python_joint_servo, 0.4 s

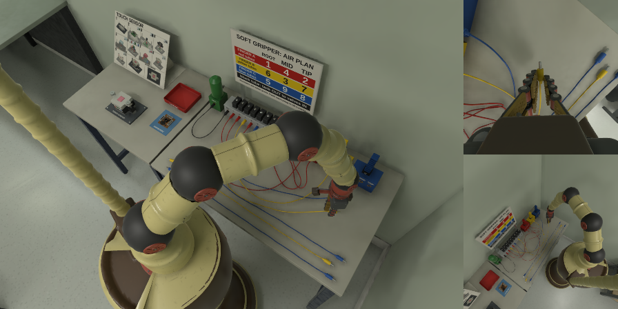R joints 15 44 34 77 -1 24 25, 611 -151 923, 0 -1 -100, -63 -78 1, 12. Torso joints 467. Base. Camera 109 -364 2135, 24 47 -85, 81 -57 -9
arm.servo_j([0.253, 0.770, 0.602, 1.339, -0.020, 0.425, 0.440])
arm.gripper.move(0.012)
torso.move(0.467)
base.move(0.000, 0.000, 0.000)

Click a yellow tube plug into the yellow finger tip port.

arm.servo_j([0.156, 0.839, 0.545, 1.240, -0.003, 0.507, -0.102])
arm.gripper.move(0.000)
